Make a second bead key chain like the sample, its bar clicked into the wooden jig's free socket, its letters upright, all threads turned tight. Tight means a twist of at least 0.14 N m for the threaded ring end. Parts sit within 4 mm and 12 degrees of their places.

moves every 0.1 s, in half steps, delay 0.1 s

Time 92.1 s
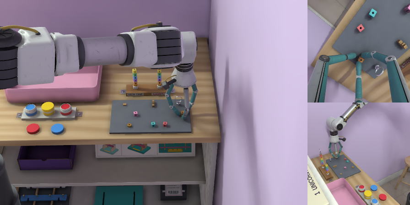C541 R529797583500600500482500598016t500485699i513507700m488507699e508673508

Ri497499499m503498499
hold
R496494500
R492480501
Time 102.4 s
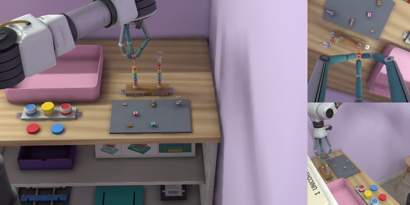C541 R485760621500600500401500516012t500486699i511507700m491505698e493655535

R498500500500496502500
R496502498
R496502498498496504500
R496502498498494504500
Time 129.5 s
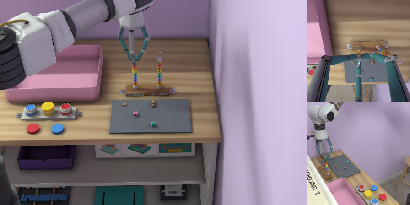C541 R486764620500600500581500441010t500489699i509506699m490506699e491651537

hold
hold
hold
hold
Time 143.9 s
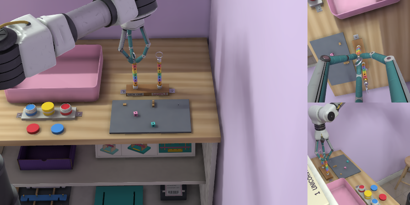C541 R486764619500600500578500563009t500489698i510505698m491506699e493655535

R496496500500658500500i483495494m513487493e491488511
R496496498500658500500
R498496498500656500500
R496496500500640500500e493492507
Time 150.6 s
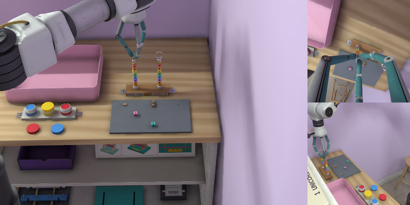C541 R487759620500600500598500478009t500489699i510506700m492505699e492650536

R496500498500568500500m486496502
R496500498500546500500
hold
Rt500501499m486496503
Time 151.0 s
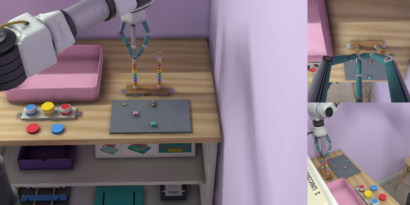C541 R487759620500600500585500447008t500490700i510506700m492505699e492649536

Rm485496503
Rt500500499
Rm484496503
Rt500498500i502501500m481498503
R496498502500494500500t500491500i507504500m475501503
R496498502502484500500t500484500i510506500m469505502
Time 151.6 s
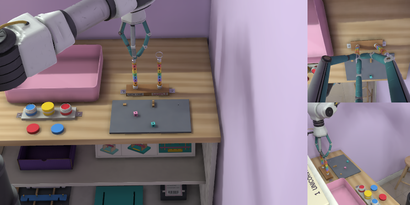C541 R487759620500600499583500445008t500490699i510506700m493505699e492649536

R494498503502464500500t500483500m466507502e500504500
R494496503502446498500t500489500m484506500
R496496502500438498500t500500501m510503499
R496498500500440498500t500504501m517501499
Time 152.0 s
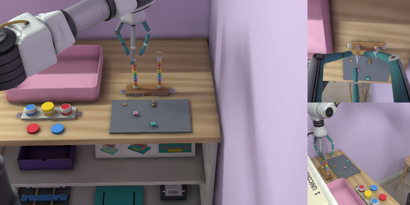C541 R487759620499600500591501458048t500473699i520511700m461511701e492649536

R494498497500458500500m515499499
R493498493500476500500
R491498493
R495498495500494500500
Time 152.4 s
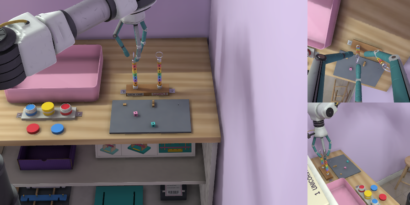C541 R486759620500600500599500483035t500477700i520512700m478512700e492650535

R496496498500484500500m501500500
R496496500500466500500e498500502
R496498500500438500500
R496498500500412500500
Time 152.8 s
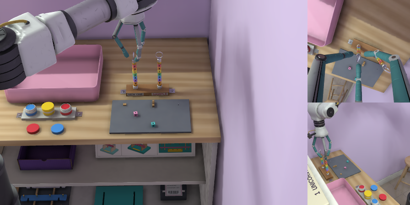C541 R486759619500600500600500491034t500477700i520512700m479511700e493650535

R496498500500386500500e502516496
R498498498500370500500
R498498498500372500500e502512496
R496498500500390500500
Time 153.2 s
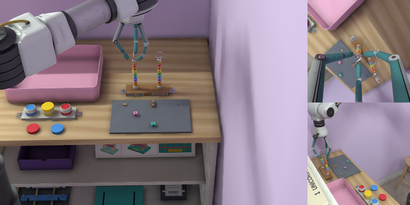C541 R486759620500600500590500544034t500477700i520512700m480512700e493651534

R496498503500426500500
R493496509500460500500
hold
hold
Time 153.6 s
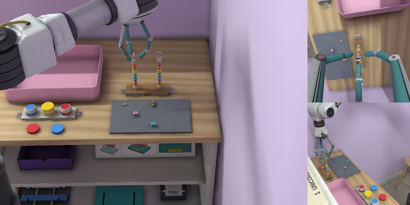C541 R486759620500600500559500581034t500477700i520512700m480512700e493652534

hold
hold
R496498500500498500500t500504500i497499500m503499500
R496498500500496498500t500509500i492496500m508496500
R496498500500492498500t500504500i498499500m503499500
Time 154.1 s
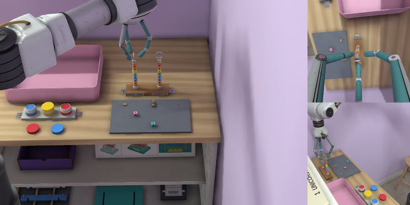C541 R486759621500600500557501582030t500479700i519511700m481511700e492653535

R496498498500488500500t500511496i486492495m514492495
R496498498500482500500t500503500i498498500m502499500
R496498498500474500500t500504501i498498501m503498501
R496498498500464500500t500500502i505503502m499500502e498502504
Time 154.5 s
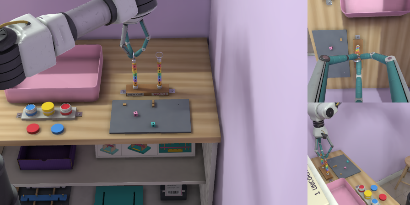C541 R485759621500600500551500586011t500488699i510506698m490506698e493653535

R496498498500452500500t500511496i486492495m514492495
R494498497500434500500t500525489i467481484m531482484
R494498497500416500500t500501500i499500500m501500500
R495496495500394500500t500495503i505503503m495504503e502504496
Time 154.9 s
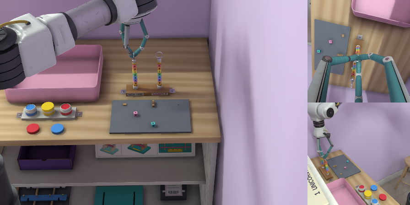C541 R485760620500600500525500597000t500494697i504502697m496502697e493653535

R497496496500376500500
R499496494500364500500t500496501m497503501
R501498494500358500500i501501500m499503500e505508493
R505498495502356500500t500496501m502504500
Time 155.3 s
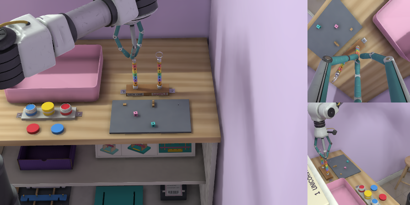C541 R484759619500600499461500592008t500491699i509505699m488502700e493654534

R505498495502356500500m503505500
R504498497502356500500t500496501e504506497
R504498497500356498500m503506500
R504498498500356498500t500495501
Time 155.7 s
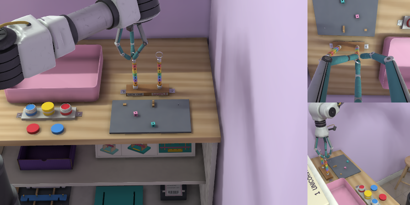C541 R485759618500600500408500539008t500491699i510506699m489503699e495655532

R504498498500356498500m502506501e502506496
R504498500500356500500t500494502m502506501
R504498500500356500500
R502498502500356500500t500494502e500508498
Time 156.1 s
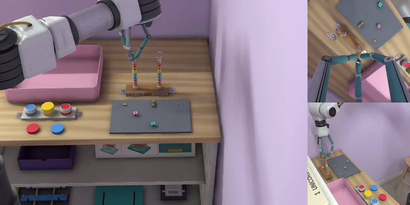C541 R486759618500600500407500463008t500490699i510506699m491504699e496655532

R502498502500354500500t500494502m501506501
R502498504500354500500t500494502m501507501e495504505
R500500504500358500500t500494502
R500500504500374500500
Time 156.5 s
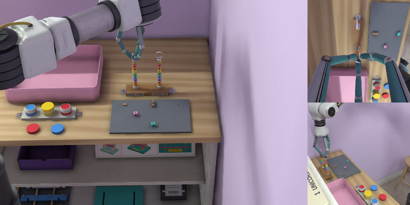C541 R487759618500600500452500413008t500490699i510506699m491504699e496656531

R498500502500394500500
R498500500500430500500m500507501
R496500498500460500500t500499500m499507501
hold
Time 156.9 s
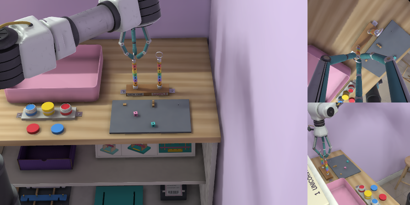C541 R487759619500600500513500401011t500485701i510506699m492505699e495657532

Rt500502499
Rt500503499m499506501
Rt500503499m498506501
R497500496500502500500t500499499i503502500m495508501
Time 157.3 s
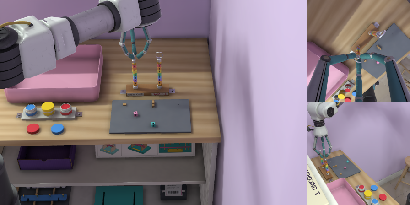C541 R487759620500600500518500402011t500486700i510506699m492506699e495658532

R497500496500510500500t500492499i508504500m489512501e497494506
R497498494500520500500t500486499i511506500m483515500e500498504
R495498493498538500500t500487499m481515501
R497496496500554500500t500494500m494500500
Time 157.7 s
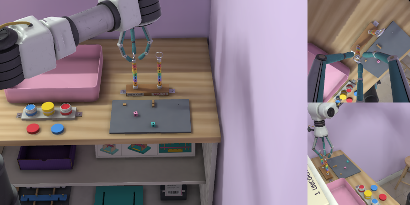C541 R487760619500600500512500401036t500476699i518510699m479518700e495657532

R496496498500562500500t500501500m502494500
R496498498500560500500t500503501m505493500e498496504
R494498501500544500500m503496500
R489500505t500501500
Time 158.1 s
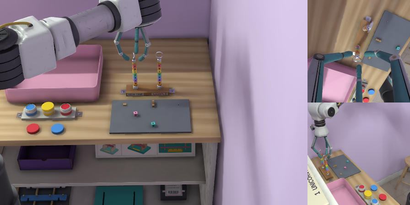C541 R487759618500600500481500402038t500474699i521512699m478514700e496657531

R489516507500508500500t500501500
R492538503
R496572502500498500500
R496598500
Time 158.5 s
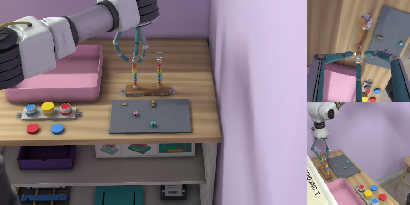C541 R486763619500600500475500403036t500476699i521512699m479513700e494658533

R496616500
R494620497e461576520
R488602497
R485578494
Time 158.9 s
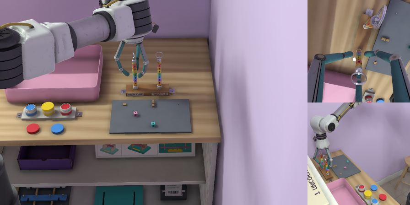C541 R486781619499600500475499403036t500476700i521512699m479513700e490669535

R484544496
R490522497
R494506497
hold
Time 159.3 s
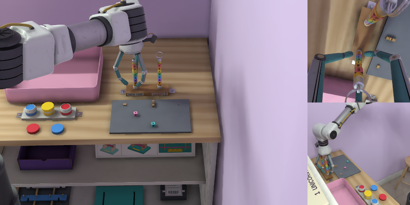C541 R484789619499600500475500403036t500476700i521512699m479513700e487674536

hold
Rt500503500i498499500m503498500
Rt500508500i493496500m507496500
Rt500504500i498499500m502499500
Rt500505498i493496498m507496498
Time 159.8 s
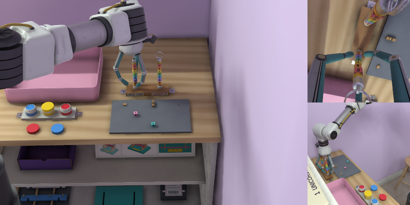C541 R484789619500600500475500403030t500479700i519511699m481511700e487674536

Rt500502500i499499500m502499500
Rt500504500i497498500m504498500
Rt500502501i498499501m502498501
Rt500504500m503498500
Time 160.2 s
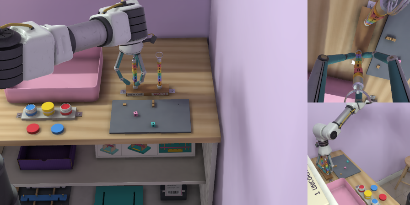C541 R484789619500600500475500403020t500484699i515508699m486508699e487674536

Rt500501500i499500500m501499500
Rt500505499i494497498m506497498
Rt500505498i493496497m507496497
R498498500500506500500t500504499i496497499m504498499
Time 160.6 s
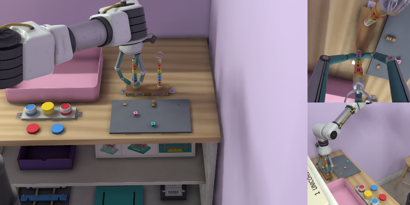C541 R484789619500600500475500403015t500486699i513507699m488507699e487674536

R496498500500516500500m501499500
R496496502500530500500
R496496502500540498500i496497499
R498498502500540498500
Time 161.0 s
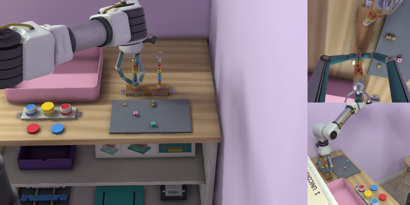C541 R484789619499600500469500405010t500487699i512507699m493504698e487675536

R498498502500532500500
R498498500500520500500t500503499i494497498m501500500
hold
hold
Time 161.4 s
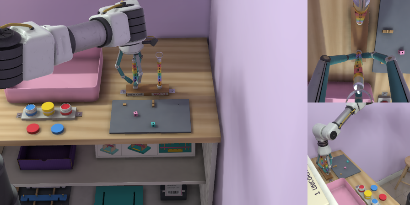C541 R484789620500600500452500412010t500488699i512507699m494503698e486675536

hold
Ri493497497
Rt500503499m501499499
Rt500505498i490495496m503498498
Rt500512496i483491493m511494495
Rt500519493i473485488m519489491
Rt500522491i469483485m522487489
